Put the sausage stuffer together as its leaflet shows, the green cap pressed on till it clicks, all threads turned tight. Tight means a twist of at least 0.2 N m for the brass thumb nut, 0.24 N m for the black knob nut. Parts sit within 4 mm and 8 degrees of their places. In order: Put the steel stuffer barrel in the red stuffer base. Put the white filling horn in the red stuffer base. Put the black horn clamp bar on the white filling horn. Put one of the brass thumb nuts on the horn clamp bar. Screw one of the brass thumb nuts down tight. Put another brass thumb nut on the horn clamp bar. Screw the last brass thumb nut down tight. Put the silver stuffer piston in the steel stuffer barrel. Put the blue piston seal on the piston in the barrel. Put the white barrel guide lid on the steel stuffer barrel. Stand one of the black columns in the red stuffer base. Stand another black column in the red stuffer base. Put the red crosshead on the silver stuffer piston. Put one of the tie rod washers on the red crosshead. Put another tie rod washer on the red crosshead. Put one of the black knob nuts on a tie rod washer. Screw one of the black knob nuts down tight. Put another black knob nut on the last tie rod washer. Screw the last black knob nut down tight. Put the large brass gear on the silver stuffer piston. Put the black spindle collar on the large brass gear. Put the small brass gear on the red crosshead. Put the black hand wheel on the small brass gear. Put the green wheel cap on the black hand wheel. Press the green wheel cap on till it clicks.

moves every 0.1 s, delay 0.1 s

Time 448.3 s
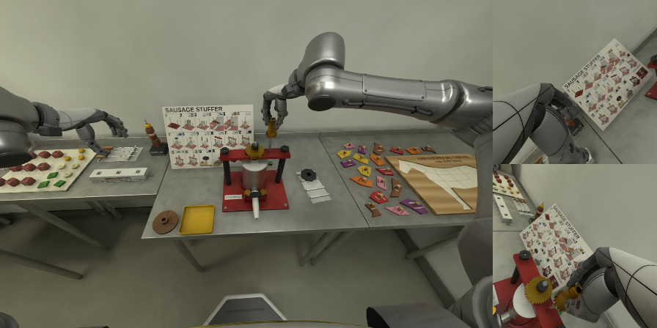C546 R522576372500600502445499583019t516532634i526566636m506568636r489547560e619540317 L399580352504598517479517404060t512487634i525411635m507411636r489410632e349524241 E497546

R501503499t500519494
R501503499t500519494
R501503499t500519494
R501503499t500519494
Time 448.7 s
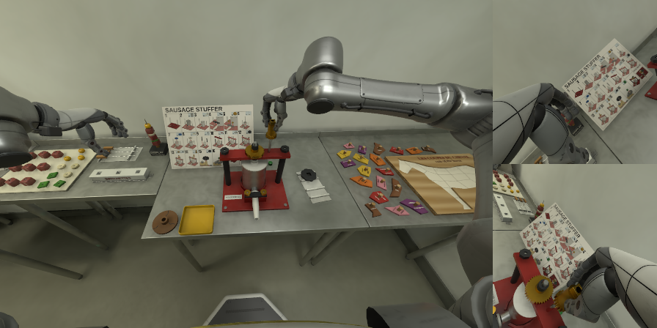C546 R522578372500600502445499583019t516532634i526566636m506568636r489547560e619541317 L399580352504598517479517404060t512487634i525411635m507411636r489410632e349524241 E497546

R501503498t500519494
R501502498t500519494
Rt500519494
R501499499t500519494
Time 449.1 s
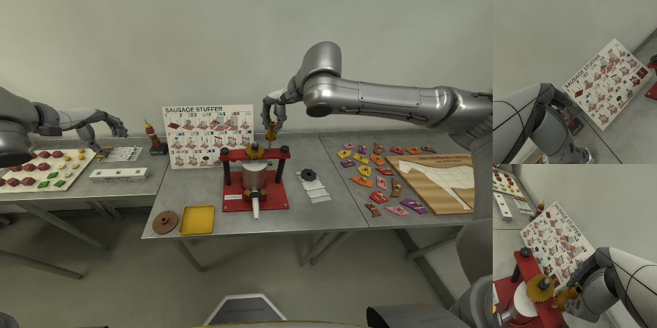C546 R522580372500600502445499583019t516532634i526566636m506568636r489547560e620542317 L399580352504598517479517404060t512487634i525411635m507411636r489410632e349524241 E497546

Rt500519494
Rt499519494
Rt499519494
Rt499519494
R502498499t499519494m500489495
Rt499519494
Rt499519494
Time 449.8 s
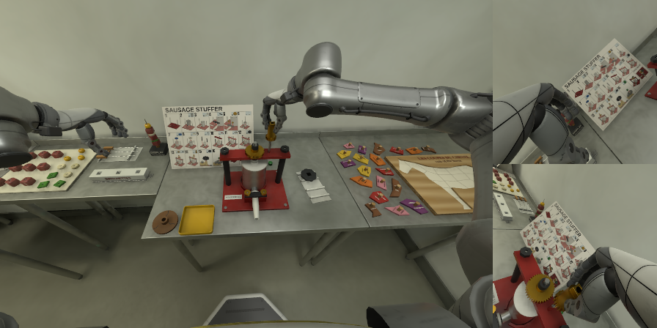C546 R522580372500600502445499583019t516532634i526566636m507568636r489547560e620542317 L399580352504598517479517404060t512487634i525411635m507411636r489410632e349524241 E497546

Rt499519494
Rt499519494
Rt499519494
R502503498t499519494
R502511498t499519494
R501519498501500500500t499519494
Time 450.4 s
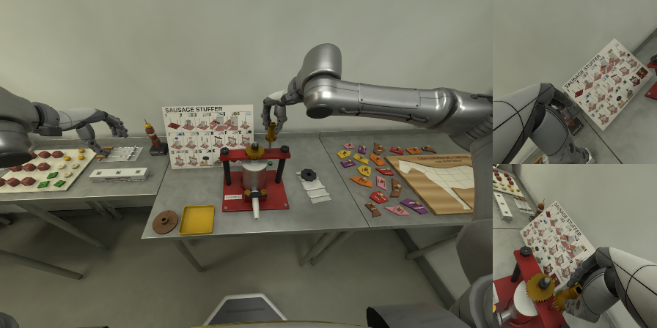C546 R523582372500600502445498583019t516532634i526566635m507568636r489547560e620544317 L399580352504598517479517404060t512487634i525411635m507411636r489410632e349524241 E497546

R501523498t499519494
R501524499501501500500t499519494i498491497
R501523499t499519494e499514501
R501519498t499519494e499511501
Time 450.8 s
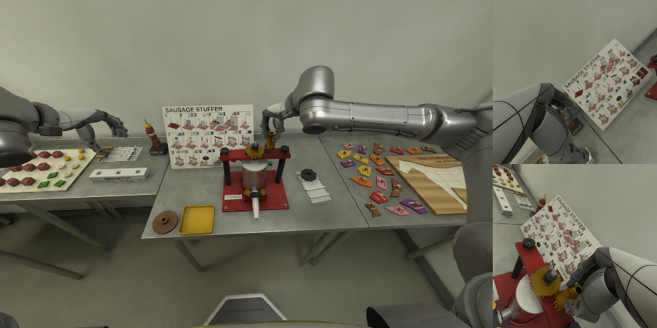C546 R522592372500600503446498584019t516532634i525566635m507568636r489547560e620550317 L399580352504598517479517404060t512487634i525411635m507411636r489410632e349524241 E497546

R501513498t499519494e499508500
R501507499t499519494
Rt499519494
Rt499519494
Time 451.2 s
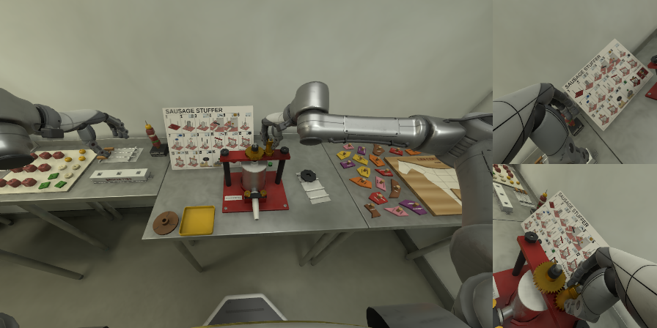C546 R522598372500600503445497584019t516532634i525566635m507568635r489547560e620554317 L399582352504598517479517404060t512487634i525411635m507411636r489410632e349525241 E497546

Rt499519494
Rt499519494
R502500499t499510498i499495499m500495498
Rt500501500i500500501m500499500
Rt500499500i500501500m500501500
hold
Rt500499499i500501499m500501499
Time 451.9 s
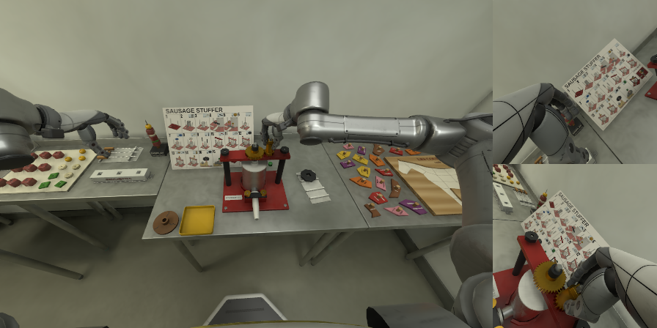C546 R523598372500600503446498584023t515530634i526568636m507569636r489547560e621554317 L399582352504598517479517404060t512487634i525411635m507411636r489410632e349525241 E497546

R501500499t500499500m500501500
Rt499496500i500505500m500505500
Rt499492500i500511500m500508500r500498505
Rt498490500i500512500m500510500r500497507
Rt498490500i500511500m500511500r500497507
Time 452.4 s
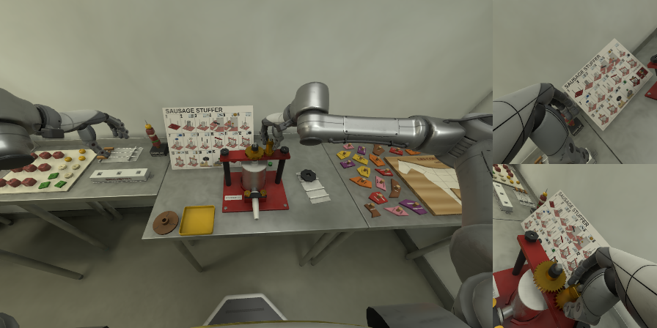C546 R523598372500600503446498584036t514524634i526576636m507576635r489545563e620554317 L399582352504598517479517404060t512487634i525411635m507411636r489410632e349525241 E497546

Rt498490500i500510500m500511500r500499506
Rt498489500i500510500m500511500
Rt498489500i500511500m500511500
Rt498489500i500511500m500511500r500500501
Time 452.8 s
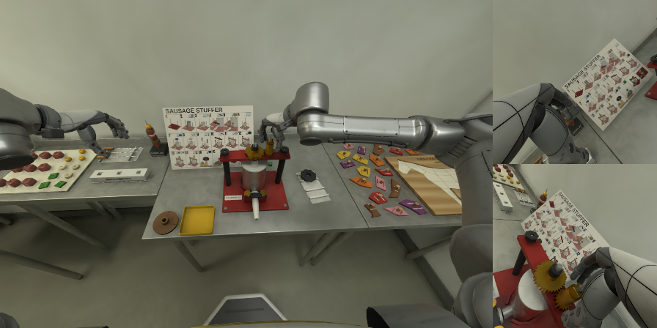C546 R523598372500600503445498584063t512511634i526589636m507590636r489544570e620554317 L399582352504598517479517404060t512487634i525411635m507411636r489410632e349525241 E497546

Rt498489500i500511500m500510500
Rt498489500i500511500m500510500
Ri500508500m500508500
hold
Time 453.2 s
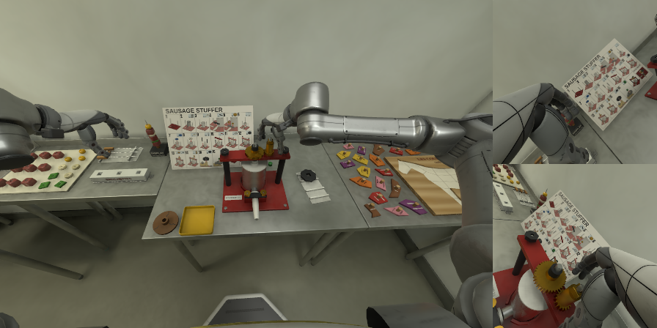C546 R523598372500600503445498584092t510496634i526605636m507604636r489543571e620554317 L399582352504598517479517404060t512487634i525411635m507411636r489410632e349525241 E497546

hold
hold
R501492499
R501480499
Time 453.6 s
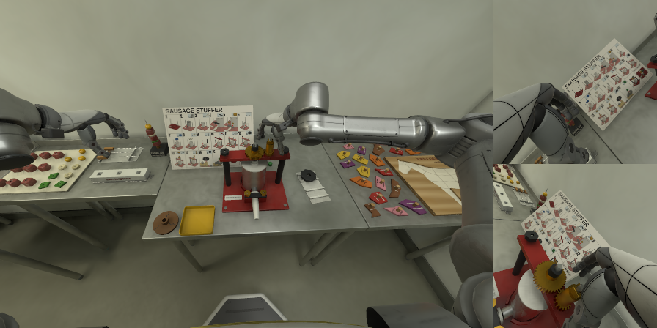C546 R523597372500600503446498584096t509494634i526607636m507607636r489543571e620553317 L399582352504598517479517404060t512487634i525411635m507411636r489410632e349525241 E497546

R510482500500502500500
R525499502500505500500
R537517505500507500500
R541529506500508500500
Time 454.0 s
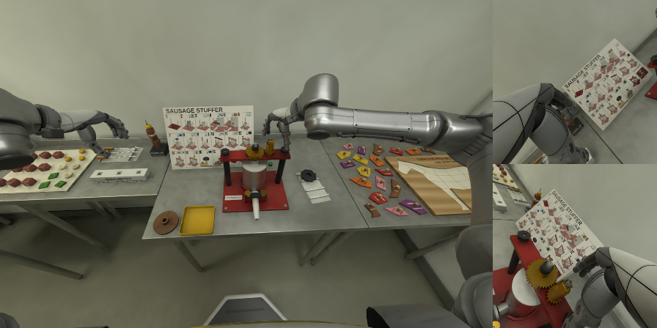C546 R534598374500600503452498588096t509494634i526607636m507607636r489543571e626552312 L399582352504598517479517404060t512487634i525411635m507411636r489410632e349525241 E497546

R542534507499508500500
R541535507499508500500
R540536506500508500500e516512480
R539536505500508500500
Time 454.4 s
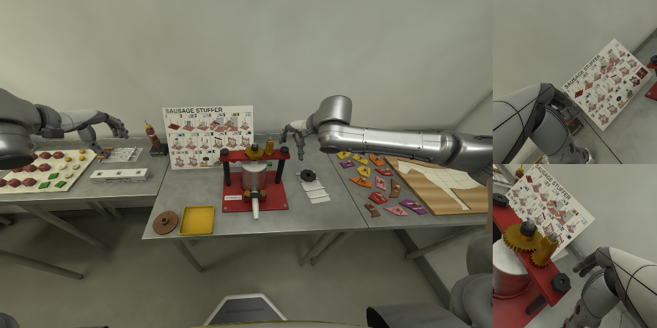C546 R548611377500600502461499592096t509494634i526607636m507607636r489543571e633558303 L399582352504598517479517404060t512487634i525411635m507411636r489410632e349525241 E497546

R539537505500508499500
R537539505500508499500
R536539506500508500500
R536539506500508500500
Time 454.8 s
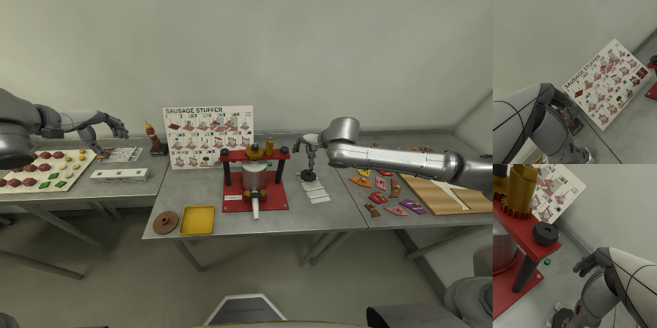C546 R564628379501600501472500596096t509494634i526607636m507607636r489543571e638564296 L399582352504598517479517404060t512487634i525411635m507411636r489410632e349525241 E497546

R533538504500507500500
R526536503500505500500
R518530502501503500500
R508523500501502499500e497512500
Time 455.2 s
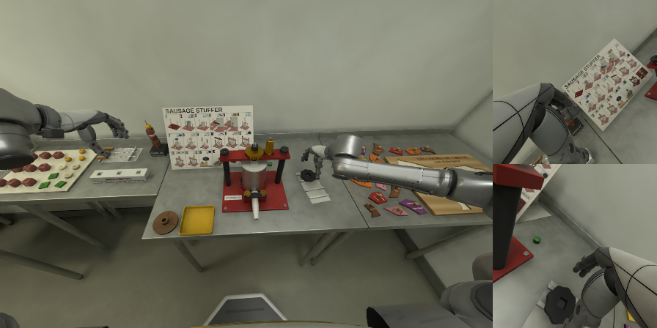C546 R575643381500600500480500598096t509494634i526607636m507607636r489543571e639571292 L399582352504598517479517404060t512487634i525411635m507411636r489410632e348525241 E497546

R501515499
R499506499
hold
hold
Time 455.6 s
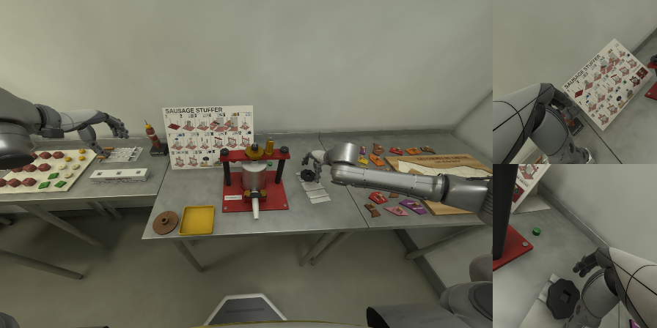C546 R576647381501600501481500598096t509494634i526607636m507607636r489543571e638573292 L399581352504598517479517404060t512487634i525411635m507411636r489410632e349525241 E497546

hold
hold
R500499500
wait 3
R499506499500500501500t500502500i500498500m500497500
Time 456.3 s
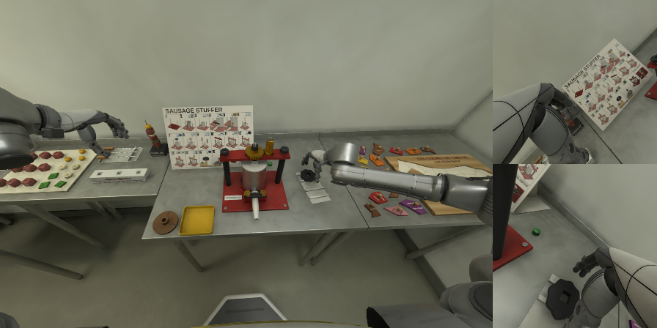C546 R576647382501600501481500598096t509494634i526607636m507607636r489543571e638573292 L399581352504598517479517404060t512487634i525411635m507411636r489410632e349525241 E497546

R499513499t501505500i500494500m500494500
R499514499t501508500i500491500m500491500
R500511499t502509500i500490500m500490500
R500506499t501509500i500490500m500489500
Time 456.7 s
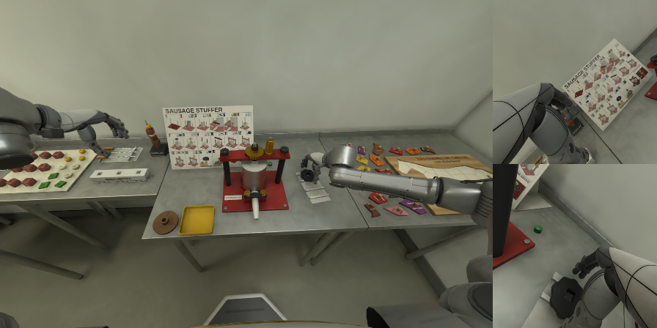C546 R575652382500600500481500598081t510501634i526599636m507599636r489543571e637577292 L399581352504598517479517404060t512487634i525411635m507411636r489410632e349525241 E497546

Rt501509500i500490500m500489500
Rt501509500i500497500m500495500
R501499499t500498500i500501500m500499500
Rt500505500i500498500m500496499r500500499
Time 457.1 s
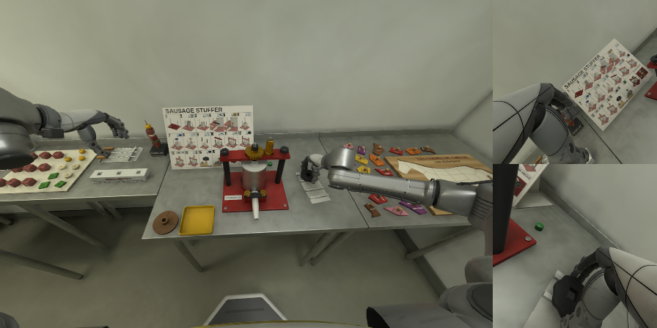C546 R575653382501600501481499598068t511507634i526591636m507591636r489543571e637577292 L399581352504598517479517404060t512487634i525411635m507411636r489410632e349525241 E497546

Rt500513499i499492499m500492498r500500497
Rt501520499i499490499m500489498
Rt501519498r500500497
R500499499t501521498i499490499m499488498r500500497
Rt501521498r500500497
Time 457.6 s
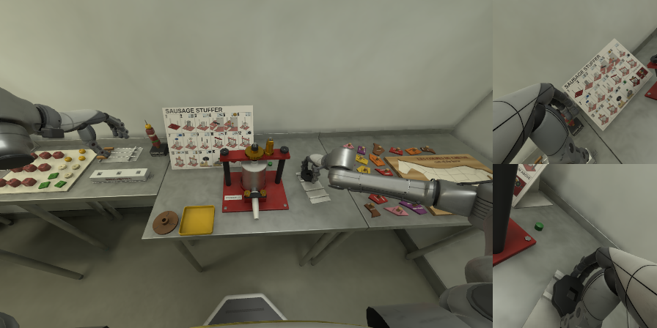C546 R575653382501600501481500598064t512509634i526589635m507589635r489544567e637577292 L399581352504598517479517404060t512487634i525411635m507411636r489410632e349525241 E497546

Rt501521498r500500497
Rt501521498r500501497
R500497499t501521498m500489498r500501497
R499486499t501521498r500501497
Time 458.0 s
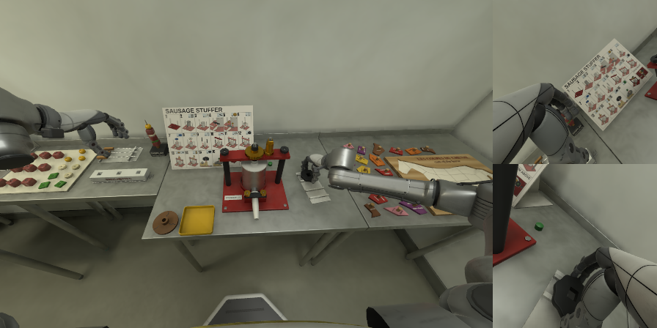C546 R575653382501600501481500598064t512509634i525589635m506589635r489544563e637577292 L399581352504598517479517404060t512487634i525411635m507411636r489410632e349525241 E497546

R497472499t500521498r500501498
R492458497t500521498
R485449496500501500500t500521498r499502499
R482445496499502500500t500521498e499472511
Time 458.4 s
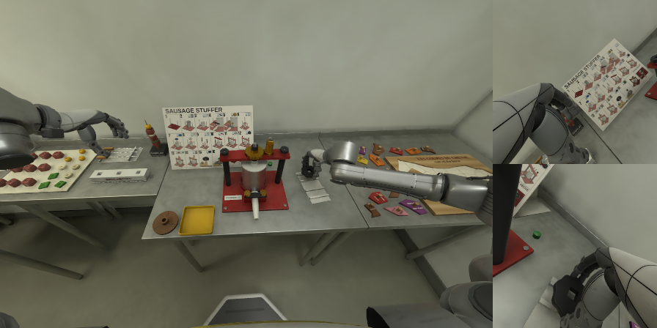C546 R572637381500600501481499598064t512509634i525589635m506589635r489546561e639569293 L399581352504598517479517404060t512487634i525411635m507411636r489410632e348525241 E497546

R481446496499502500500t500521498e497471513
R481446496t500521498
R480445495500501500500t500521498
R481444496500502500500t500521498
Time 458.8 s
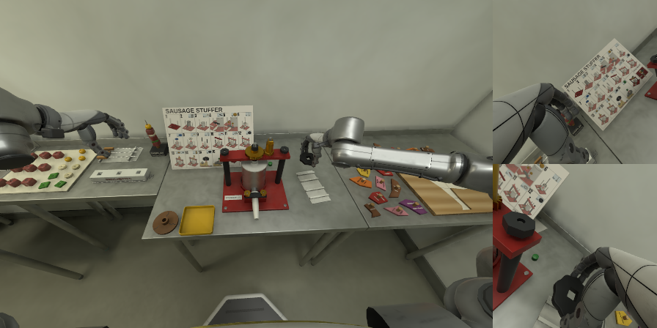C546 R564614380500600501484499599064t512509634i525589635m506589635r488547560e638558297 L399581352504598517479517404060t512487634i525411635m507411636r489410632e349525241 E497546

R481445495499502500500t500521498
R480446495499502500500t500521498
R476449495500502500500t500521498
R466460493500503500500t500521498e479483525
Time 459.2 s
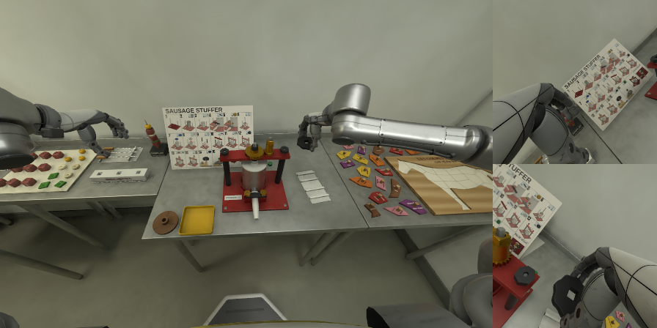C546 R556595378500600501487499599064t512509634i525589635m506589635r488547560e634549303 L399581352504598517479517404060t512487634i525411635m507411636r489410632e349525241 E497546

R455472492500504500500t500521498
R448481490500504500500t499521498
R447487490500504499500t499521498
R450490490500504499500t499521498
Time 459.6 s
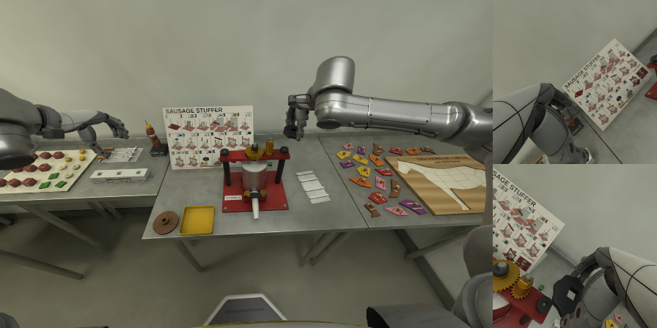C546 R537584375500600501492499600064t512509634i525589635m506589635r488547560e620546318 L399582352504598517479517404060t512487634i525411635m507411636r489410632e349525241 E497546

R458494491500504500500t499521498
R475503493t499521498
R492512496t499521498e492506505
R501510498t499521498
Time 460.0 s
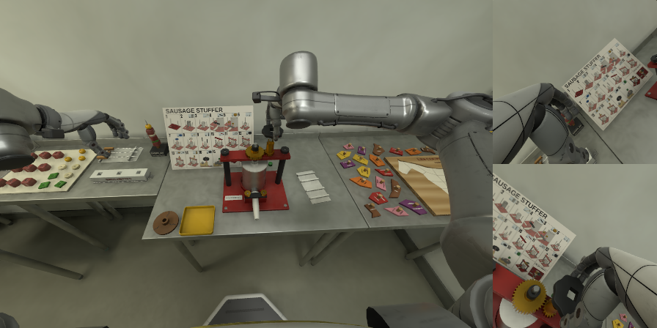C546 R522584372501600501497499600064t512509634i526589635m506589635r488547560e610548325 L400582352504598517479517404060t512487634i525411635m507411636r489410632e349525241 E497546

R503503499t499521498
Rt499521498
Rt499521498
R500500499t499521498
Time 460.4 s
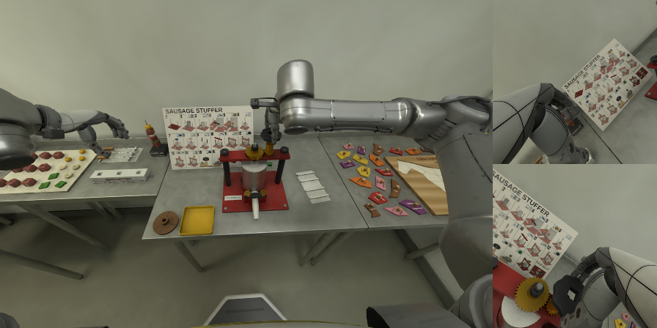C546 R522586372501600501497499600064t512509634i526589635m506589635r488547560e610548325 L399582352504598517479517404060t512487634i525411635m507411636r489410632e349525241 E497546

R501503499t499521498
R502507499t498521498
R503508499t498521498
R502506499t498521498
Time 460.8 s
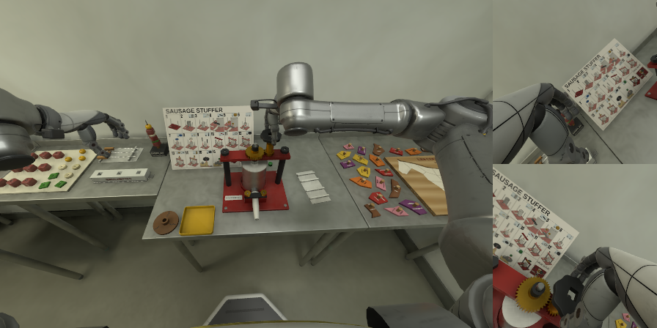C546 R522588372501600501497499600064t512509634i526589635m506589635r488547560e610550325 L399582352504598517479517404060t512487634i525411635m507411636r489410632e349525241 E497546

Rt498521498
R501500498t498521498
Rt498521498
Rt498521498
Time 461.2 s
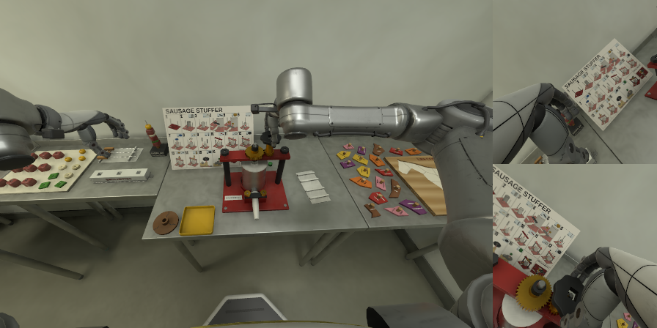C546 R523589372501600501497499600064t512509634i525589635m506589635r488547560e610551324 L399582352504598517479517404060t512487634i525411635m507411636r489410632e349525241 E497546

Rt498521498
Rt498521498
R502499499t498521498
Rt498521498m501489498
Rt498521498
Rt498521498m500489498
Rt497521498
Rt497521498
R502500499t497521498
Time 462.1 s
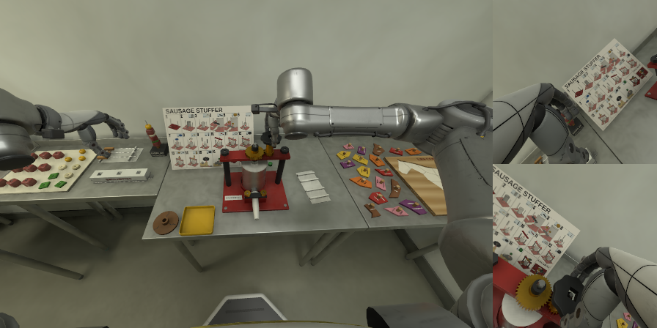C546 R523589372501600501497499600064t512509634i526589635m507589635r488547560e610551324 L399582352504598517479517404060t512487634i525411635m507411636r489410632e349525241 E497546

R502502499t497521498
R501504499t497521498
R501504499t497521498
R501504499t497521498
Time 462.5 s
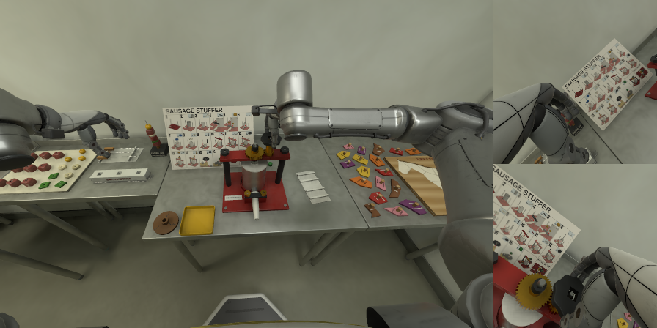C546 R523591372501600501497499600064t512509634i526589635m507589635r488547560e610552324 L399582352504598517479517404060t512487634i525411635m507411636r489410632e349525241 E497546

R501504498t497521498
R501503498t497521498
Rt497521498
Rt497521498
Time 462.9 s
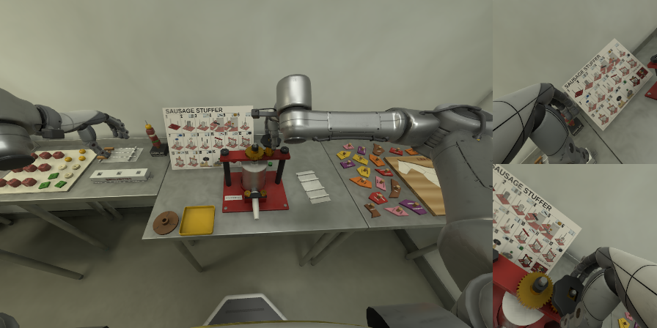C546 R523593372501600501497499600064t512509634i526589635m507589635r488547560e610553324 L399582352504598517479517404060t512487634i525411635m507411636r489410632e349525241 E497546

R501499499t497521498
Rt497521498
R501500499t497521498
R501503499t497521498
R500504499t497521498
Rt497521498
R501500499t497521498
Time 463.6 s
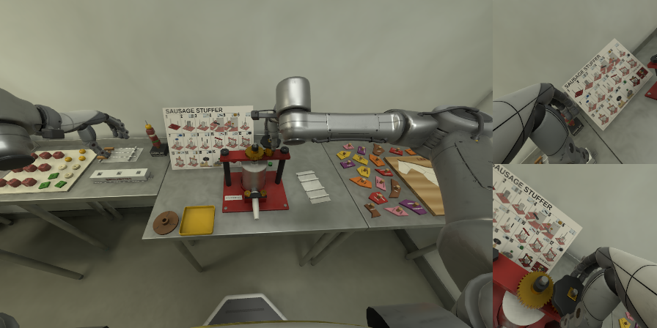C546 R523594372501600501497499600064t512508634i526589635m507589635r488547560e610553324 L399582352504598517479517404060t512487634i525411635m507411636r489410632e349525241 E497546

Rt497521498
Rt497521497
Rt498511499i500495500m500494499
Rt500500501i500500501m500499500
Rt500500501i500501500m500501500
Rt500500501
Rt500500499i500501500m500501500
Ri500501500m500501500
Rt499496499i500505500m500506500
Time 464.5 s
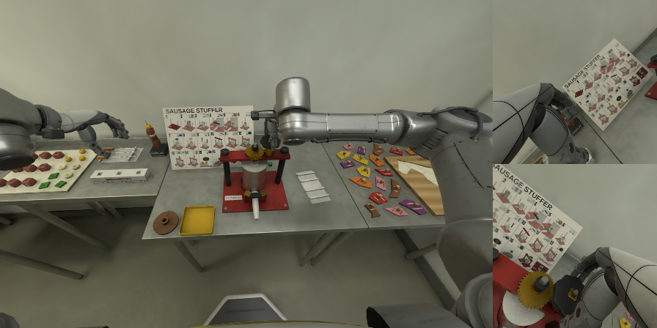C546 R523594372501600501497499600069t511506634i526591636m507591635r488547560e610553324 L399582352504598517479517404060t512487634i525411635m507411636r489410632e349525241 E497546

Rt499492500i500510500m500510500r500498505
Rt499494500r500499505
Rt500498500r501499506
Rt500502500r501499506
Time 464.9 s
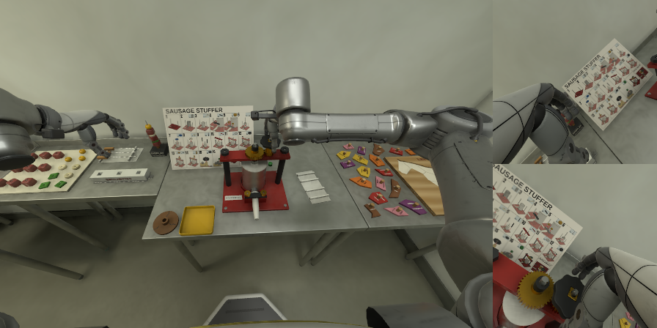C546 R523594372501600501497499600085t510500634i526601636m507601635r489545565e610553324 L399582352504598517479517404060t512487634i525411635m507411636r489410632e349525241 E497546

hold
Rr500499504
Rr500499502
R501495499
